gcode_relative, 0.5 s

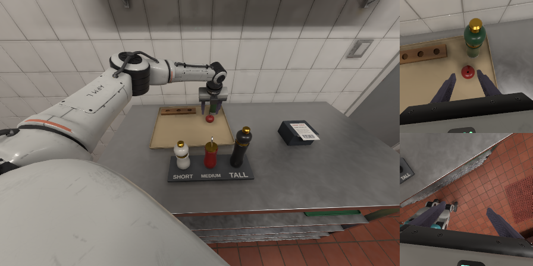R 396 -351 324, 0 0 -100, 0 -100 0, 128. L 676 369 82, 29 25 -93, 64 -77 -1, 66. Base. Head 36 43. Camera 137 49 504, 59 43 -68, 59 -81 0

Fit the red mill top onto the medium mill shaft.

T2 G91 G1 X9.1 Y6.2 Z-11.1
